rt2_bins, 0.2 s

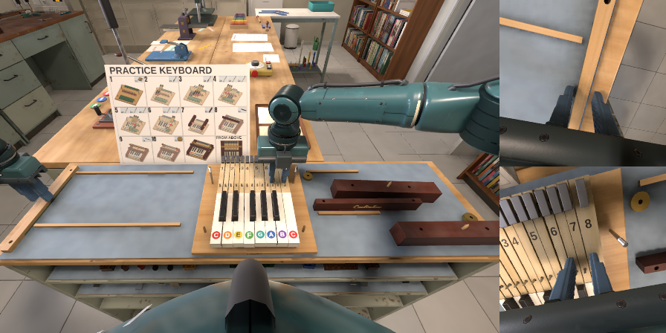R 486 -73 75, 0 0 -100, 1 -100 0, 21. L 450 549 42, -1 0 -100, 0 100 0, 27. Base. Head 0 45. Camera 111 0 487, 71 0 -70, 0 -100 0

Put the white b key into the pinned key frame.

0 127 128 138 128 128 128 206 128 128 128 128 128 128 191 128 128 128 128 128
